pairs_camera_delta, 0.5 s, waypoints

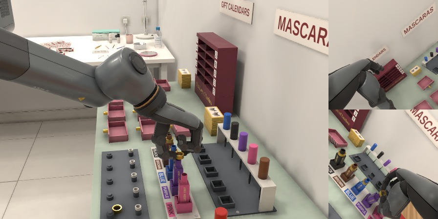R 34 100 690, 6 95 29, 94 -15 29, 6, tips 17 30 107, 25 60 109, 6 44 69, -13 41 61. L -25 -356 982, 0 92 39, -99 5 -11, 96, tips 17 13 122, 29 -106 123, 6 -107 125, -18 -107 121. Base. Camera 448, 0 -92 -39

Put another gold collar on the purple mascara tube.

R: position x=-1 y=+17 z=+7 grip=-3 thumb thumb_x=+1 thumb_y=+2 thumb_z=+0 index index_x=+0 index_y=-2 index_z=-1 middle middle_x=+0 middle_y=+0 middle_z=+0 ring ring_x=+0 ring_y=+0 ring_z=+1 | L: position x=+0 y=+0 z=+0 rotation rx=+0.0 ry=+0.0 rz=-0.1 | base forward=+0 left=+0 turn_left=+0.0
